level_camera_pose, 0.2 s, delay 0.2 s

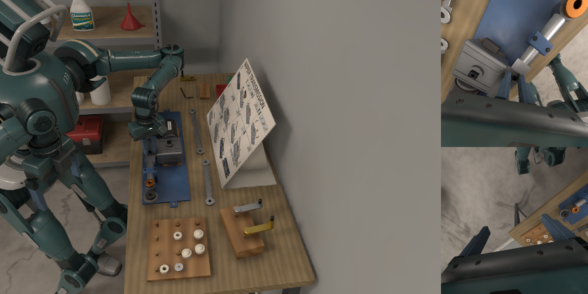R -357 671 623, -1 100 0, 36 0 93, 110. L -208 846 971, 0 100 0, -85 0 -53, 17. Base. Camera 928, 3 65 76, 100 -4 0
R411668406499600500536500593110 L448712493500600500415500447017 B500500500

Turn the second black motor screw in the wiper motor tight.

L448712493500600500491500400017
